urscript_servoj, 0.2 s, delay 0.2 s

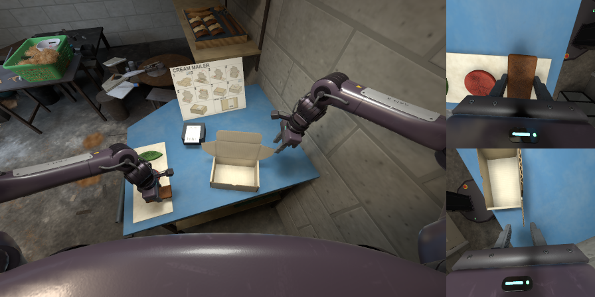R joints 80 52 -90 92 -73 4 45, 509 -218 215, 2 24 -97, 99 -11 0, 40. L joints 57 63 -94 106 -60 -23 52, 362 279 66, 1 0 -100, -97 -26 -1, 55. Torso joints 865. Base. Head 0 56. Camera 126 1 764, 56 0 -83, 0 -100 0
servoj([1.3953, 0.9073, -1.5634, 1.5970, -1.2726, 0.0614, 0.7840]) # right
rq_move(162) # right
servoj([0.9984, 1.0946, -1.6391, 1.8491, -1.0545, -0.4013, 0.9156]) # left
rq_move(128) # left
set_torso([0.865])
set_base([0.000, 0.000, 0.0000])
set_head([0.0007, 0.9762])

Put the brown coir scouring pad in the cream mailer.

servoj([1.3935, 0.9092, -1.5638, 1.5996, -1.2702, 0.0600, 0.7842]) # right
servoj([1.1204, 0.8116, -1.6171, 1.7262, -1.2307, -0.3618, 0.9372]) # left
rq_move(150) # left
set_torso([0.866])
set_base([0.000, 0.000, -0.0002])
set_head([-0.0011, 0.9762])
